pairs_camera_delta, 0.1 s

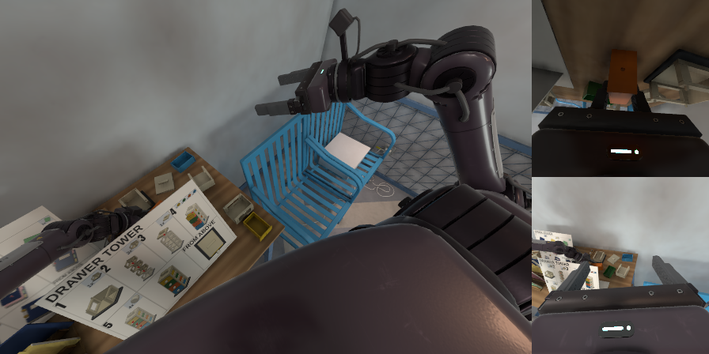R 17 -176 418, -84 -8 53, 40 -74 53, 110. L -435 147 770, 27 1 96, -89 -37 25, 35. Base. Camera 770, 0 -56 -83

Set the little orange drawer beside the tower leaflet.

R: position x=+0 y=+0 z=+0 rotation rx=+0.1 ry=+0.0 rz=+0.0 | L: position x=+0 y=-3 z=-5 grip=-35 | base forward=+0 left=+0 turn_left=+0.0
